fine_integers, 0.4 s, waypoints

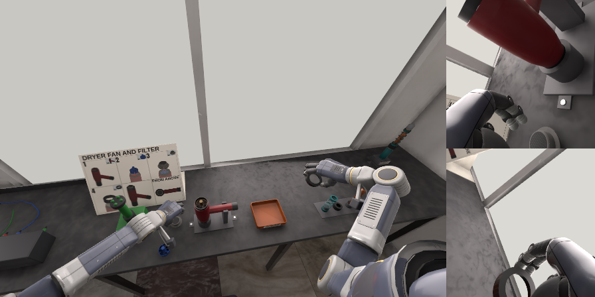R 475 -437 241, 35 -3 -94, 72 65 25, 52, tips 16 15 124, 24 82 126, 6 81 126, -10 43 56, -22 42 51. L 485 153 55, 21 15 -97, -71 70 -4, 50, tips 15 -14 125, 24 -79 126, 6 -79 125, -10 -41 66, -22 -39 59. Base. Camera 115 -12 811, 71 -10 -69, -14 -99 0
47547,-43703,24128,11809,25357,1791,5176,1583,1474,12433,2413,8156,12563,612,8146,12557,-1043,4325,5609,-2209,4196,5116,48550,15331,5514,-11243,26545,876,5045,1491,-1396,12462,2374,-7933,12551,605,-7949,12529,-1004,-4052,6565,-2151,-3931,5879,0,0,0

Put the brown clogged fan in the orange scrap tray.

47536,-43709,24150,11809,25357,1791,3701,1787,4282,11828,2113,6656,12363,612,6746,12257,-1014,4296,5639,-2171,4200,5132,48523,15320,14421,-11251,26562,881,5060,1453,-1336,12464,2374,-7933,12553,602,-7956,12525,-1006,-4050,6511,-2126,-3933,5886,-9,-12,-1
